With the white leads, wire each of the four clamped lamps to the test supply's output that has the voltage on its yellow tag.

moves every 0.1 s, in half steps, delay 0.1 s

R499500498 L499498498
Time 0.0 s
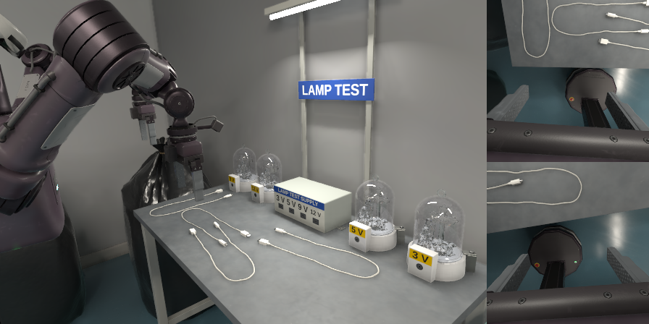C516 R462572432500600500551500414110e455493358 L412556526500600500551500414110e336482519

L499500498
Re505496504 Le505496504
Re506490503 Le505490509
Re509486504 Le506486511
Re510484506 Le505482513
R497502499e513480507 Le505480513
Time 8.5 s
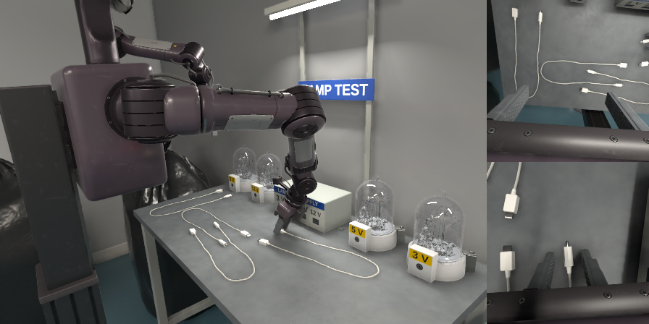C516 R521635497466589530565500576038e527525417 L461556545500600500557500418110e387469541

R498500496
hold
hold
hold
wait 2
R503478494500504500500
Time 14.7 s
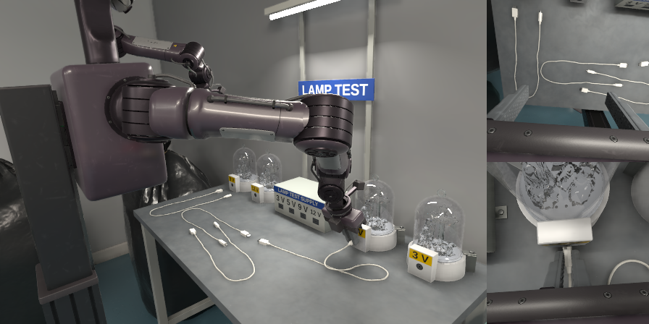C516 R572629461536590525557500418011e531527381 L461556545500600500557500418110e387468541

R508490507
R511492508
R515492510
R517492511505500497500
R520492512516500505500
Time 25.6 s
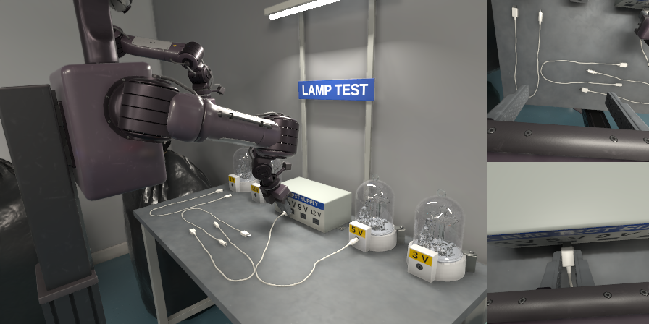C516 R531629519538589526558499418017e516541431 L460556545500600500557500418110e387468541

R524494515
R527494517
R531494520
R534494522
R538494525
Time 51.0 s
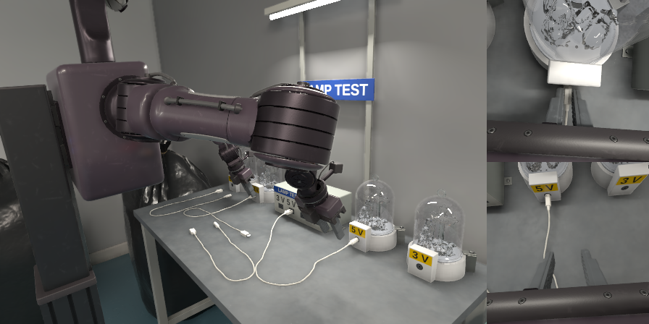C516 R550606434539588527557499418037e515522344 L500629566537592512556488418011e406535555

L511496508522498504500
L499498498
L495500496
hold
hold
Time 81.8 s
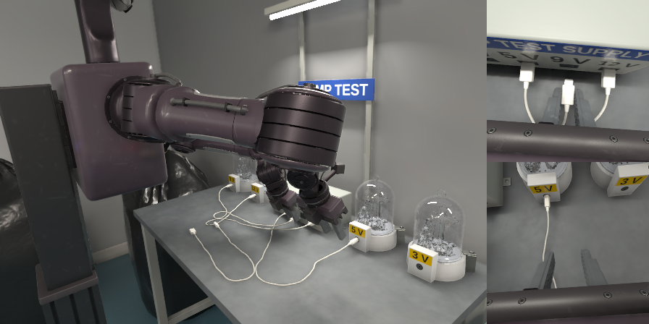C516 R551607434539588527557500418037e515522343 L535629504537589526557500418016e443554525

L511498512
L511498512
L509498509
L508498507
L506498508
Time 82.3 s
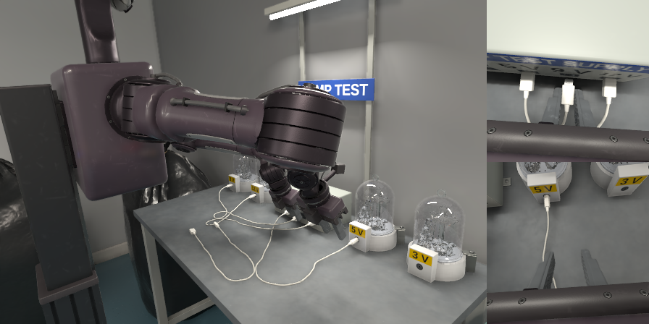C516 R551607434539588527557500418037e515522343 L538629506537589526557500418016e445553524

L507498510
L510496511499498498500
L515494512
L520494517
L525494521
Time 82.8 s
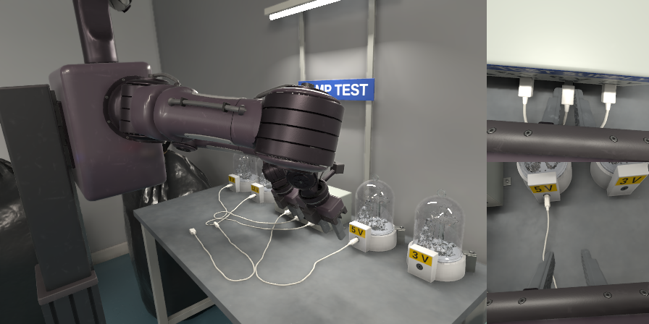C516 R551606433539588527557500418037e515522344 L539629507536590525557500418016e446552522

L528494524502498495500
L531492524498498501500
L531492524496498505500
hold
L528494524506498490500
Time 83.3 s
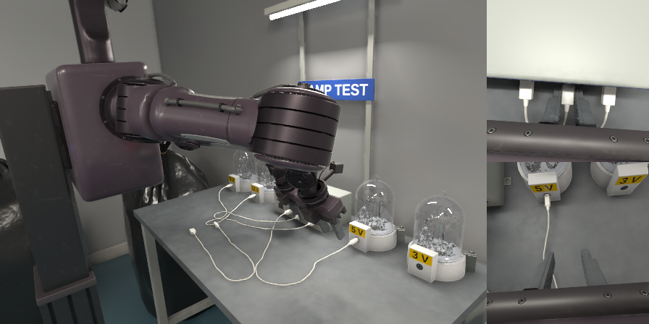C516 R550606433539588527557500418037e515522344 L540628508528594520557500418016e450550518

L531496524515498476500
L531498524521498466500e472504537
L531498524516498474500
L530494523507498487500
L531492524495498503500
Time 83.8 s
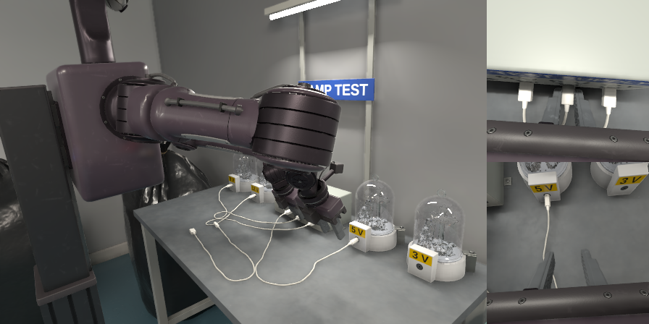C516 R550606433539588527557500418037e515522344 L541629508539588528557501418016e447552522

L531490524489498510500
L531492524503498492500
L531496524516498474500
L531496524510498481500
L527492522498498496500
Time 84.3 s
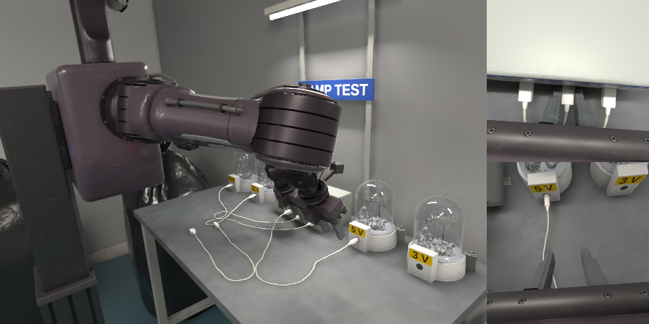C516 R550606433539588527557500418037e515522344 L541629508537589527557501418016e447552521

L512494510
L496498500
L492498497
hold
hold
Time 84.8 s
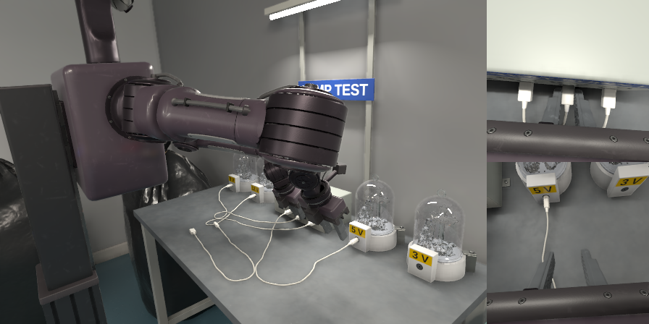C516 R552607434539588527557500418037e516522344 L541629508537589526557500418016e446553523

hold
L494496497500500500512
hold
hold
L495496498
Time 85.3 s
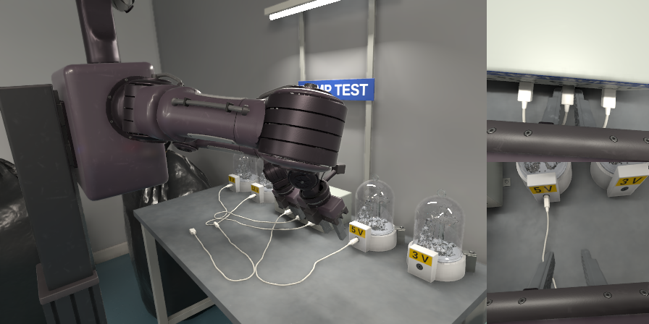C516 R551607434539588527557500418037e515522343 L540629508538589526557500418028e445553524

hold
hold
hold
hold
hold
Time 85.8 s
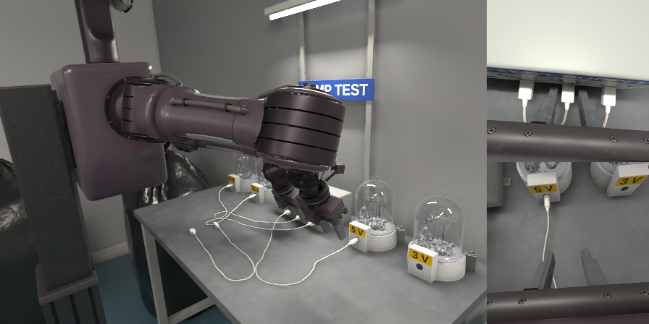C516 R551607434539588527557500418037e515522343 L540629508537589526557500418028e445553523

hold
R494498501 L493494499500500500509
R481500510500496500500 L483476493
R463502524502490499500 L468454487e492492515
R441504538502482499500 L447438494
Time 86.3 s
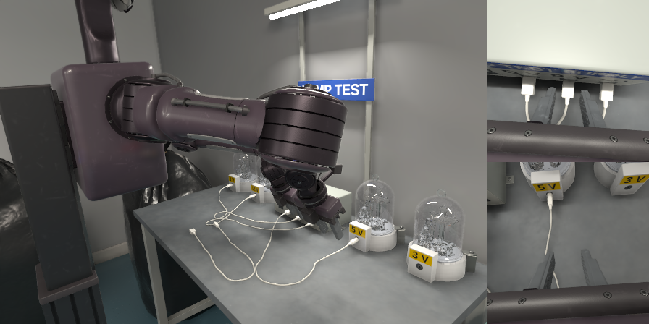C516 R547607436538588529560500420037e516522344 L537624506537589526557500418037e444552526

R424506549501476497500 L429432506
R414506556501472497500 L418450534
R409508559502468499500 L417472557
R408508562502466499500 L417486571
R407508560504464498500e525518548 L418492575e419488556
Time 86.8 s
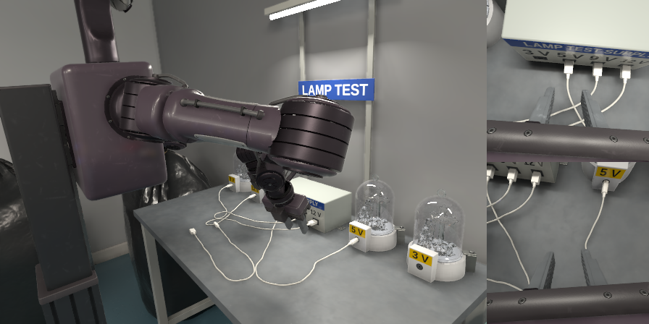C516 R525610452530587539580500440037e521527353 L516612516538589526557499418037e427553539

R407508560504462498500e526516550 L419494577
R408508557504462498500 L420494576
R406508558504462498500 L421494573
R406508558504460498500 L421496573
R409508559503460501500e517522575 L422494575
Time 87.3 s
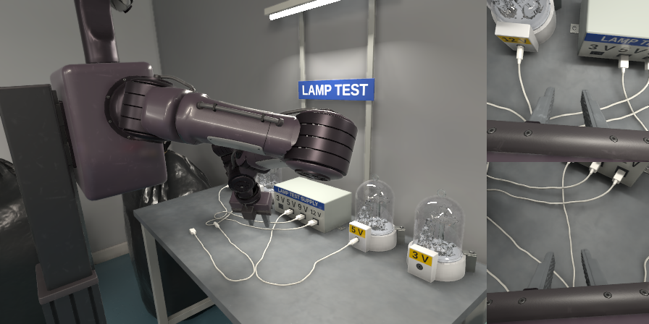C516 R499612469515585551596499473037e527534368 L494611538538589526557500418037e401548552

R408508557503460501500e514520578 L420494576
R408508557504462498500e509524581 L421494573
R408508557504462500500e501526583 L423492572
R408510557503462501500e497526588 L423494572
R410510557503464501500e490524589 L423494572
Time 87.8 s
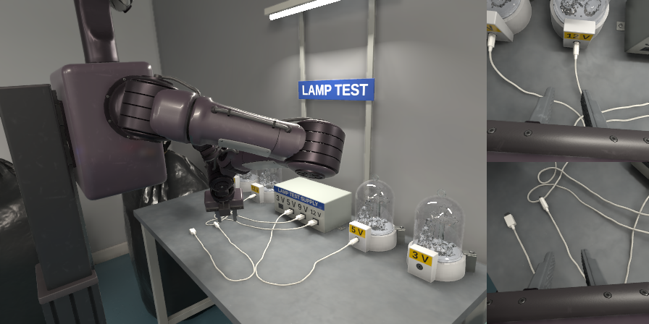C516 R474615485495584554599500511037e529540392 L473609559537589526557500418037e373536554

R412512556503466501500e485522587 L423492572
R413516553503468501500e477524585 L423492572
R418520550503472501500e473524578 L423494572
R428522543503476501500e470520568 L425494567498500501500
R446522531503482501500e476516549 L437494556
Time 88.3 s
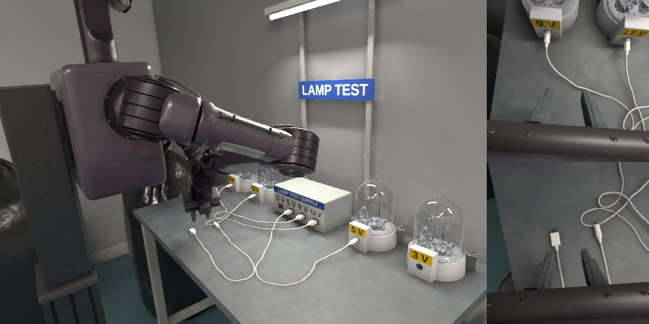C516 R450621501479583552592499539037e522547415 L452608580537589526557499418037e356521549

R466516520501490502500 L455494539
R484508508501494502500 L477496521
hold
hold
hold
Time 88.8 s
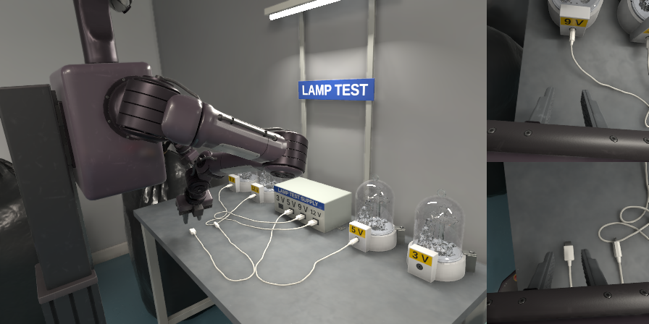C516 R446623504475582551590500544037e520548419 L446607586537589525557499418037e353517547

hold
hold
L500498496
R501498497 L501496493
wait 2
L499498498
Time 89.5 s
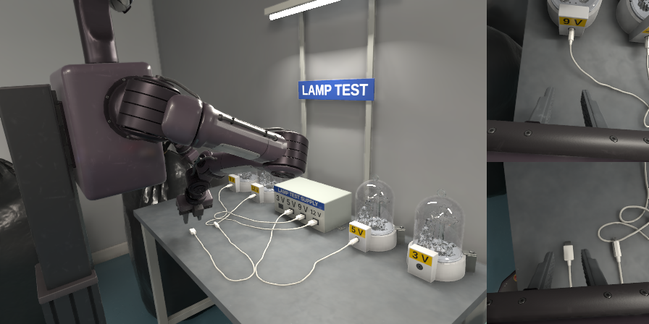C516 R446623504475582552590500544037e520548419 L446607585537589525557499418037e353517547

hold
R496512502
R492538511500502500500
R491550514
R493542508
R496530502
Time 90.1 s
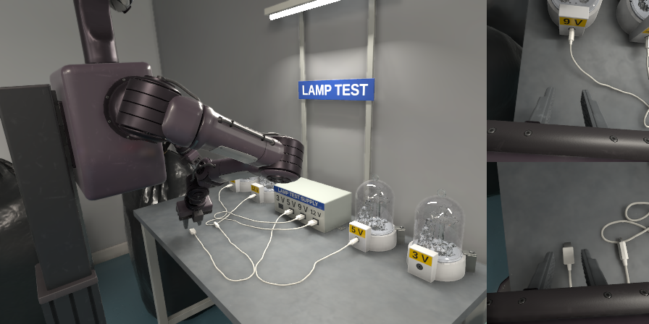C516 R445631507475582552590500543037e516553421 L446607586537589525557499418037e353517547

R499520498e494504506
R499510498
hold
R500500496
R500498496500500500463
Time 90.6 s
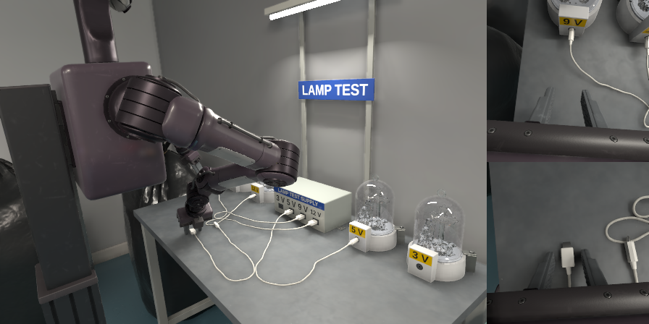C516 R444635507475582552590500543037e515554421 L446607586537589525557499418037e353517547

hold
hold
R499500498
hold
hold
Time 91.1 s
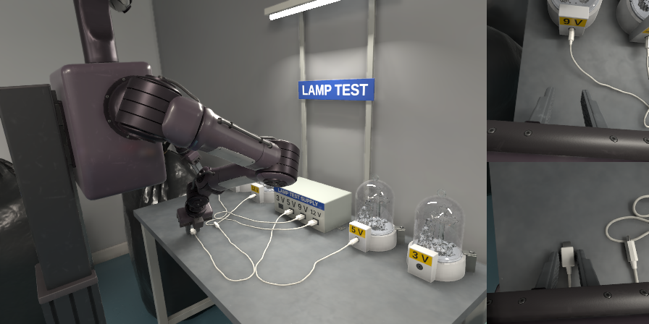C516 R444635507475582552590500543017e515554421 L446607586537589525557499418037e353517547

hold
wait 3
R506478499500504500500
R514454501500508500500
R528440506500518500500
R545436508502532499500e514480493
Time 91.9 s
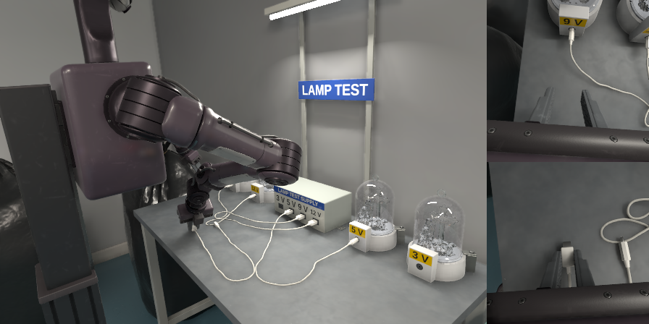C516 R447629507478582553592500539017e517552420 L446607586537589525557499418037e353517547

R569444515502544499500e513484491
R590458520500552500500e510492488
R605476524500556500500e504500491
R611492525500560500500e496508497
R610500524500562500500e489514506
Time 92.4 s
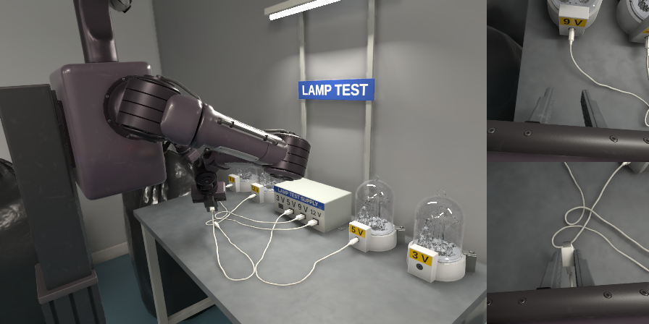C516 R470618513504582557600500493017e520550416 L446607585537589525557499418037e353517547

R607500523500562500500e484518513
R606502525501562497500e479520520
R604506526501560497500e475518529
R600514526500556500500e473514535
R592524528500550500500e471510540
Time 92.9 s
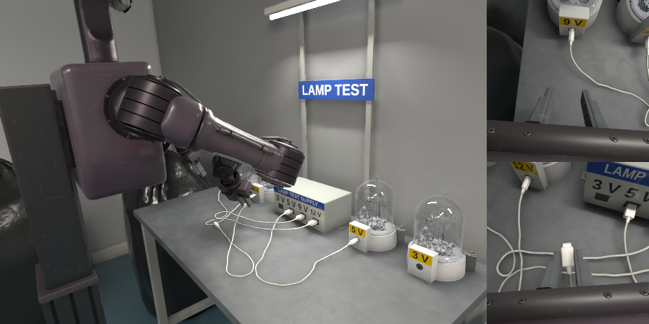C516 R500619521535582545579500438017e514555422 L446607586537589525557499418037e353517547

R574530529502540499500e472504542
R554532526502528499500
R538528521500516500500
R524522515500508500500
R513510507
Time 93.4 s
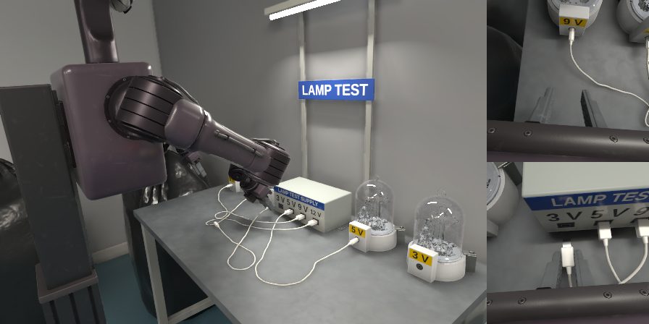C516 R517628528547582532557500418017e508556431 L446607586537589525557499418037e353517547

R503500501502500499500
hold
hold
R505496502
R513496507
